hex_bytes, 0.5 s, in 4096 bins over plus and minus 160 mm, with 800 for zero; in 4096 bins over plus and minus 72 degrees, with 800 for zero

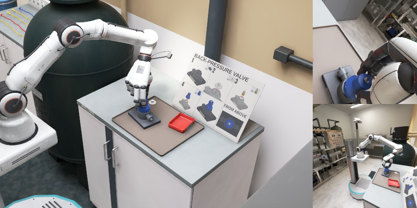R -44 1084 1513, 1 100 0, -31 0 -95, 26, tips 19 42 175, 35 92 177, 9 89 178, -14 60 80, -31 59 72. Camera 2055, 1 59 81, 100 -2 0

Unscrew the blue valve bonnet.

7EF7F37FD80A7FC1DAEA480080080080080080080080080080480C7F1800800800
